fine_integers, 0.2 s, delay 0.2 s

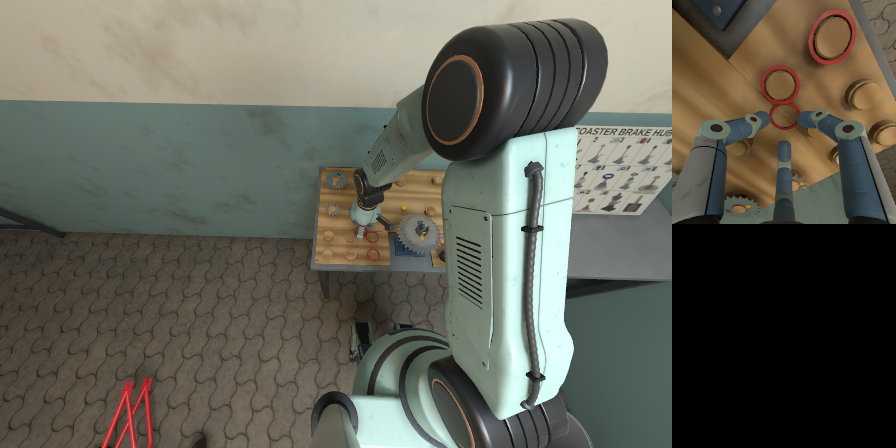R 387 137 822, 0 0 -100, -32 95 0, 38, tips 0 -27 147, 23 13 147, -23 14 147. Base. Camera 36 212 1507, 46 2 -89, 4 -100 0
38736,13745,82186,-5073,31002,14,3753,0,-2697,14661,2315,1347,14657,-2283,1356,14658,0,0,0

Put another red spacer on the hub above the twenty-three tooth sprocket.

38463,13548,80742,-5058,30906,133,3787,0,-2704,14667,2350,1358,14667,-2305,1381,14668,4,12,0
